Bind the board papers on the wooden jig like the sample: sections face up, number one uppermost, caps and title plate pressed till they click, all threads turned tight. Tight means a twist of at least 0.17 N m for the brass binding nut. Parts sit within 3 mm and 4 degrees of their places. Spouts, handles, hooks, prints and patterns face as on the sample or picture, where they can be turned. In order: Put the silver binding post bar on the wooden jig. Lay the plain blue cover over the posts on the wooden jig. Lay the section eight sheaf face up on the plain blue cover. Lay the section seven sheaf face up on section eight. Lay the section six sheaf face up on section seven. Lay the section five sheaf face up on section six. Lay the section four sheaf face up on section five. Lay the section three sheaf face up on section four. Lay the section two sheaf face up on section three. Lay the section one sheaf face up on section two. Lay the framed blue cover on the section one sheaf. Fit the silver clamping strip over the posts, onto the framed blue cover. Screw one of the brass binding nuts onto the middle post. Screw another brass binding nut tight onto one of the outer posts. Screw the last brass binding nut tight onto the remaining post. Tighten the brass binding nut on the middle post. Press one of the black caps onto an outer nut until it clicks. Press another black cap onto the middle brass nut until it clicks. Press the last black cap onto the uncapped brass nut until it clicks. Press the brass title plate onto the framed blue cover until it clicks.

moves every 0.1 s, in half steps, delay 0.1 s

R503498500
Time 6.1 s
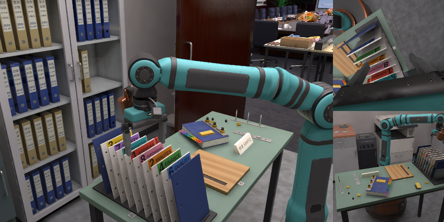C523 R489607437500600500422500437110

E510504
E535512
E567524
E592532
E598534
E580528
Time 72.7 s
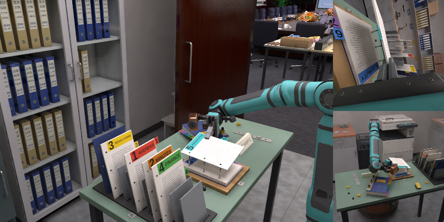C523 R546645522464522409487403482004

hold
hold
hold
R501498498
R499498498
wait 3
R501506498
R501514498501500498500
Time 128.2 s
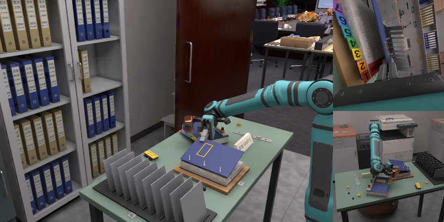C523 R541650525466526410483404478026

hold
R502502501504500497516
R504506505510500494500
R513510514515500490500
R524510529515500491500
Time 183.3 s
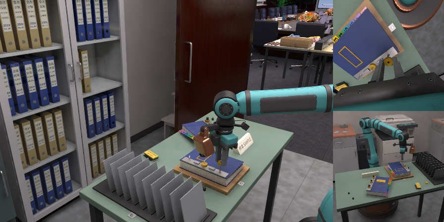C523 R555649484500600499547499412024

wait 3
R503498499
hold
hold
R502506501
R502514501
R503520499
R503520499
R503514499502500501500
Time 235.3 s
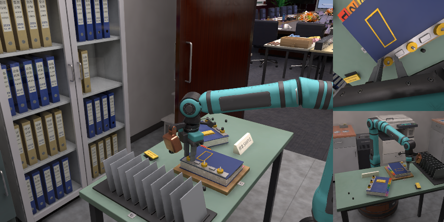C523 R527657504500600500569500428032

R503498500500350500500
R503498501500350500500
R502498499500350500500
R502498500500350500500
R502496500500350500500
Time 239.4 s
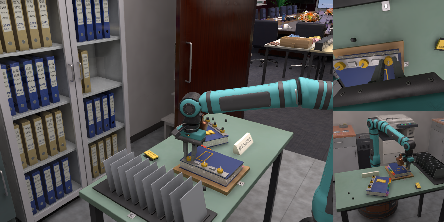C523 R527657505500600500426500568024

R501498499500650500500
R503498499500626500500
R503498499500582500500
R502498498500540500500
hold
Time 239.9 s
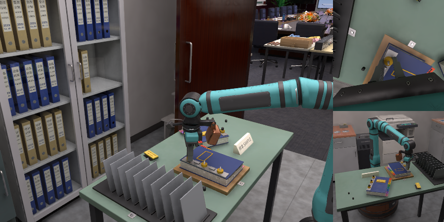C523 R527657505500600500502500600024

hold
hold
R502498500500500500510
R502498500500500500508
hold
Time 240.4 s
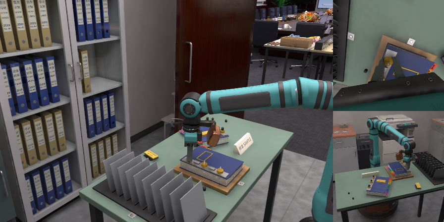C523 R527657505500600500505500600034

R502496500
R502496500500492500500
R502496500500454500500
R502498500500410500500
R502498498500374500500
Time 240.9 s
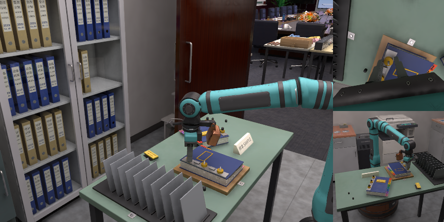C523 R527657505500600500494500600032

R502498498500356500500
R503496499499352502500
R503496499499350502500
R503496500499350501500
R503498500500350500500
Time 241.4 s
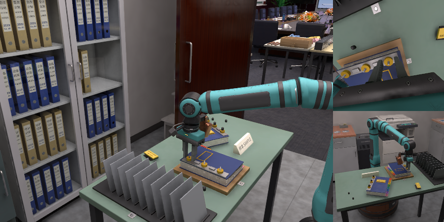C523 R527657505500600500414500552032

R503498501500350500500
R502498500500350500500
R504496500500350502500
R502496498500350502500
R503496499499350502500
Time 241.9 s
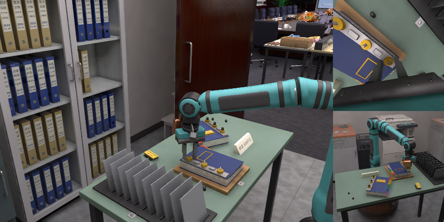C523 R527657505501600500412500453032

R503498499500350500500
R503498500500350500500
R503498501500350500500
R502498499501350502500
R502498500500350502500
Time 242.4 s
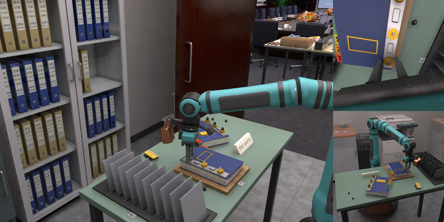C523 R527657505501600500495500400032

R502498500500350500500
R502496501500350500500
R502496501498350499500
R503496500498350499500
R503498500500350500500
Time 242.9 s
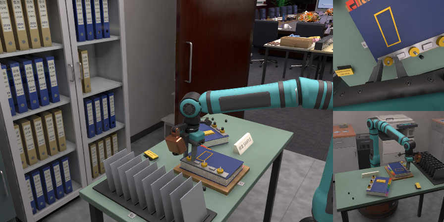C523 R527657505500600500583500444032

R502498499500350500500
R502498499500350500500
R502498500500350500500
R502498500500350500500
R503498499500358500500
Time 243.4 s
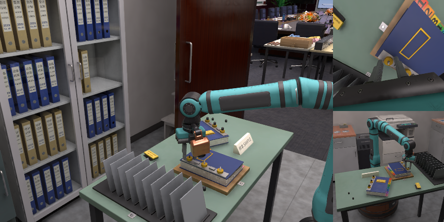C523 R527657505500600500591500542032

R503496499500396500500
hold
R503496500500478500500
R502498499500494500468
hold
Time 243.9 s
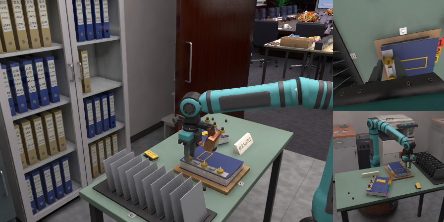C523 R527657505500600500555500584030

hold
hold
R502498499500508500500
R502498499500546500500
R503498501500590500500
R503498500500626500500
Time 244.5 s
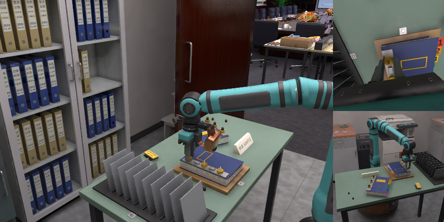C523 R527657505500600500563500578024

R503498500500644500500
R503498500500648500500
R503498499500650500500
R502498498500650500500
R502498498500650500500
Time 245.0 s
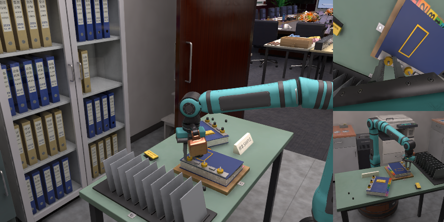C523 R527657505500600500600500492024

R502498500500650500500
R502498499500650500500
R502498499500650500500
R503498500500650500500
R503498499500650500500
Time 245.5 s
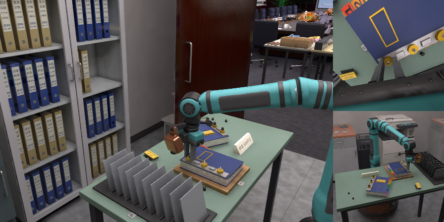C523 R527657505500600500544500410024

R503498499500650500500
R502498498500650500500
R502498500500650500500
R502498499500650500500
R502498499500650500500
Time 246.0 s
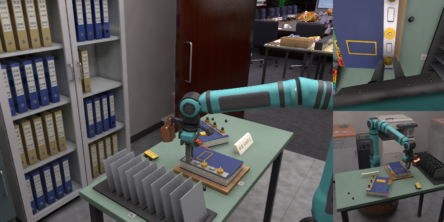C523 R527657505500600500446500416024

R503498500500650500500
R503498500500650500500
R503498499500650500500
R502498499500650500500
R502498498500650500500
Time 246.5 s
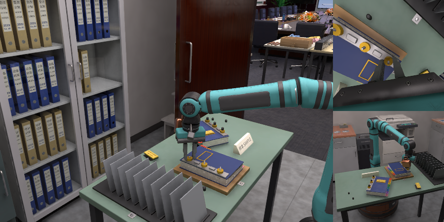C523 R527657505500600500400500503024

R502498500500650500500
R502498499500650500500
R502498499500650500500
R503498500500650500500
R503498500500644500500
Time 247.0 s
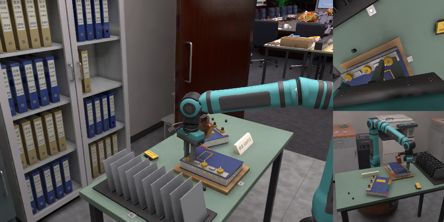C523 R527657505500600500451500587024

R503498499500606500500
hold
hold
hold
hold
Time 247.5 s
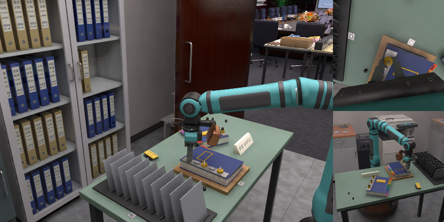C523 R527657505500600500505500600024

hold
R502498500500500500510
R502498500500500500508
hold
hold
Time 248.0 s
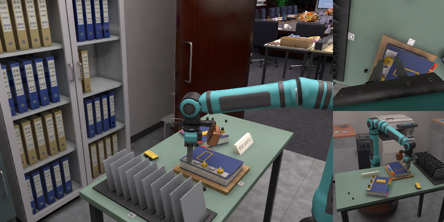C523 R527657505500600500505500600032

R504498500500476500500
R504498498500432500500
R504498498500390500500
R502496498500364500500
R502496500500354500500
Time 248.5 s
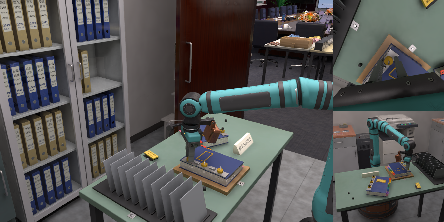C523 R527657504500600500460500592032

R502496501500350500500
R503498500500350500500
R503498500500350500500
R502498499500350500500
R502498499501350502500
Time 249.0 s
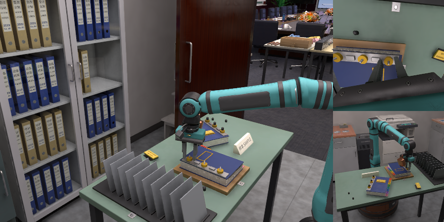C523 R527657505501600500401501513032

R502496500500350502500
R504496500500350502500
R502496499500350500500
R503498499500350500500
R503498500500350500500
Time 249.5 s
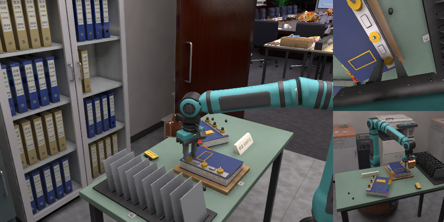C523 R527657504500600500438500422032

R503498500500350500500
R503498501498350501500
R502498499498350501500
R502498500500350500500
R502496500500350500500
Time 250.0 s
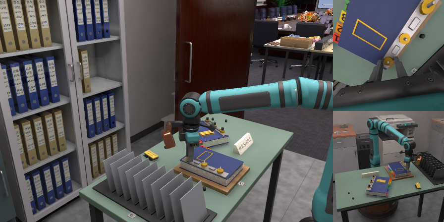C523 R527657505500600500535500406032

R503496499500350500500
R503496499500350500500
R503498500500350500500
R503498501500350500500
R502498499500350500500
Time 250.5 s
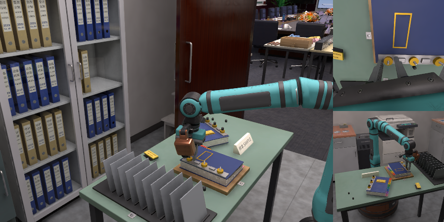C523 R527657505500600500598500482032

R502498500500350500500
R502496500500350500500
R502496500500350500500
R503496499500374500500
R501498498500418500500
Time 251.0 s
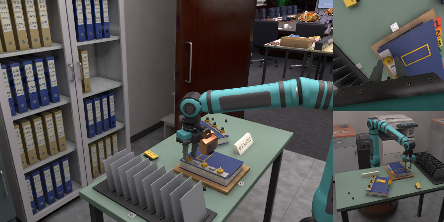C523 R527657505500600500568500574032

hold
hold
R503498501500498500468
hold
hold
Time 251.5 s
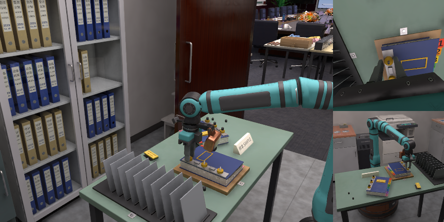C523 R527657505500600500554500584024

hold
R503498501500526500500
R503498501500568500500
R503498501500612500500
R503498500500636500500
R503498500500646500500
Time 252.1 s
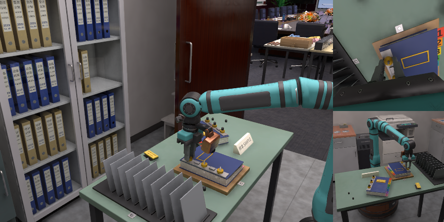C523 R527657505500600500581500559024

R503498499500648500500
R503498499500650500500
R504498500500650500500
R504498500500650500500
R504498499500650500500
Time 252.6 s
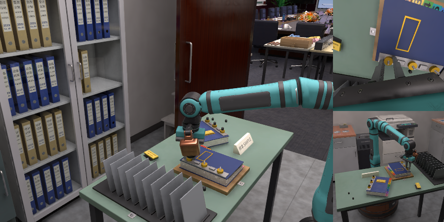C523 R527657505500600500592500462024

R503498501500650500500
R503498500500650500500
R503498500500650500500
R503498499500650500500
R502498499500650500500
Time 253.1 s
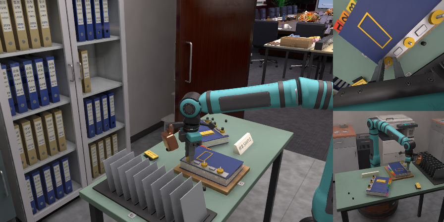C523 R527657505500600500515500401024

R502498500500650500500
R502498500500650500500
R502498499500650500500
R503498501500650500500
R503498500500650500500
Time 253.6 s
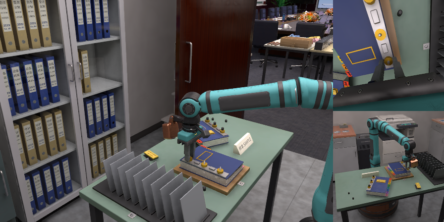C523 R527657505501600500423500436024

R503498499500650500500
R503498499502650501500
R502498500502650500500
R502498500500650500500
R502498500500650500500
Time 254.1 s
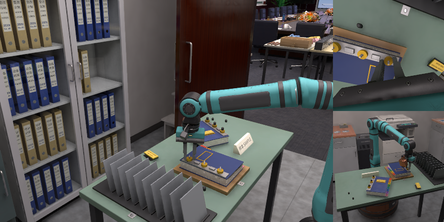C523 R527657505500600500405500533024

R502498499500650500500
R503498500500650500500
R503498500500650500500
R503498499500626500500
R503498499500582500500
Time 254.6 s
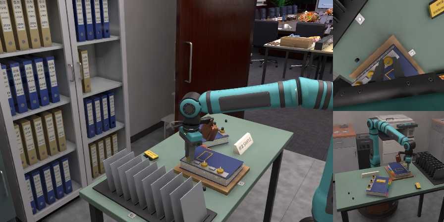C523 R527657505500600500479500598024

R502498500500540500500
hold
hold
hold
R502498500500500500510
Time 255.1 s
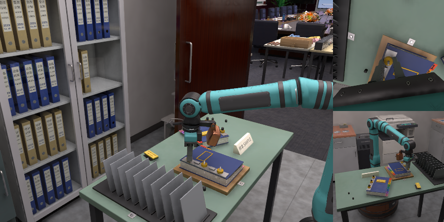C523 R527657505500600500505500600024

R502498500500500500508
hold
hold
R504496500500492500500
R504496500500454500500
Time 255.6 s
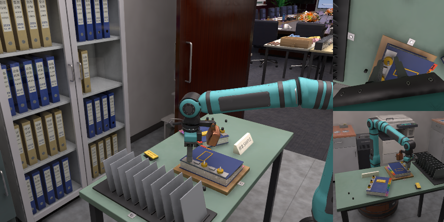C523 R527657505500600500505500600032

R504496500500410500500
R502498498500374500500
R502498498500358500500
R503498499499352502500
R503498499499350502500
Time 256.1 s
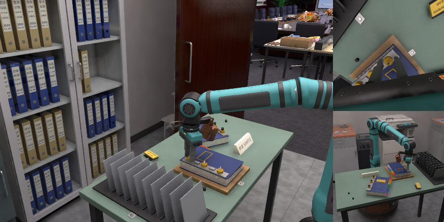C523 R527657505500600500442500582032

R503496500499350502500
R503496500500350500500
R502496499500350500500
R502498500500350500500
R502498500500350502500
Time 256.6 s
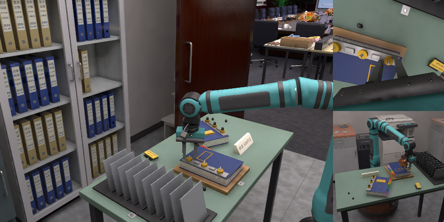C523 R527657505501600500400501492032

R502498500500350502500
R503496499499350502500
R503496499500350500500
R503498500500350500500
R503498501500350500500
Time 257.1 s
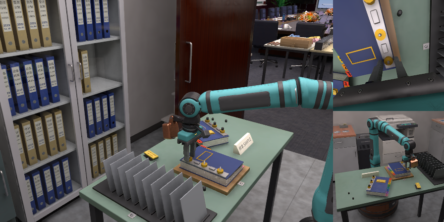C523 R527657505501600500455500411032

R502498499500350500500
R502496500500350502500
R502496500500350502500
R504498501498350501500
R503498499498350499500
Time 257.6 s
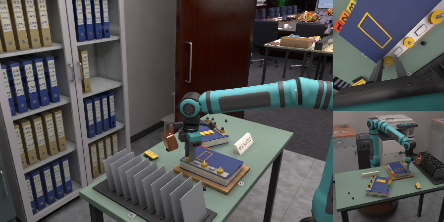C523 R527657505500600501553501415032

R503498500500350500500
R502498499500350500500
R502498499500350500500
R502498499500350500500
R502498500500350500500
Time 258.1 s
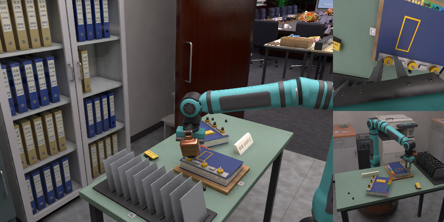C523 R527657505500600500600500502032

R502496500500350500500
R502496501500358500500
R503496499500396500500
hold
hold
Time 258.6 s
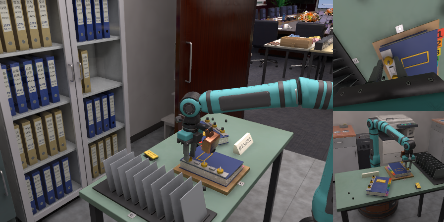C523 R527657505500600500559500581032

R503498501500494500468
hold
hold
hold
R503498501500508500500
R503498501500546500500
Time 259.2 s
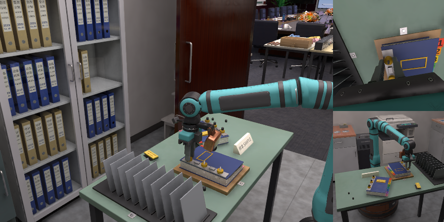C523 R527657504500600499555500584024

R503498501502592499500
R503498500502628499500
R503498500501646501500
R503498500502652501500
R503498499502652501500
